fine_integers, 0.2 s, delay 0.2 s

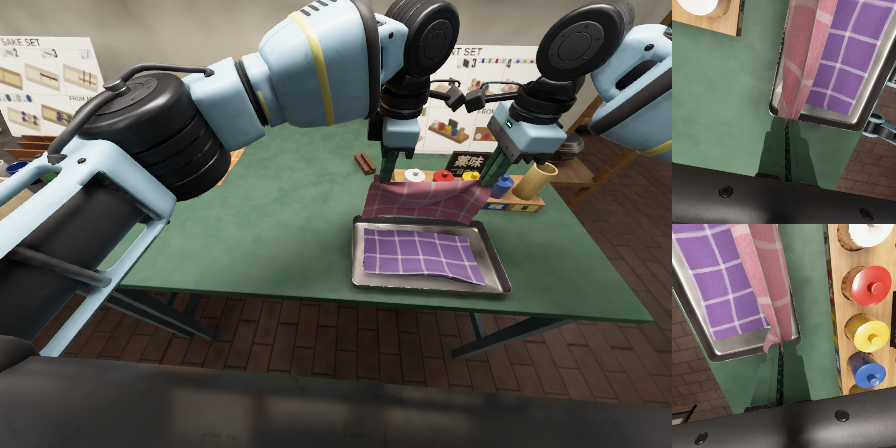R 554 -262 176, 0 -1 -100, 100 0 0, 2. L 553 -68 176, -1 0 -100, -100 0 1, 2. Base. Head 4 52. Camera 204 5 459, 61 4 -79, 7 -100 0
55351,-26203,17576,22133,22202,-103,236,55341,-6790,17580,22189,-22203,-102,170,0,0,0,693,9087

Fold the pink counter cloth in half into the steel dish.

55346,-26305,17503,22131,22178,-156,324,55381,-6809,17455,22200,-22195,-89,277,1,22,0,688,9086
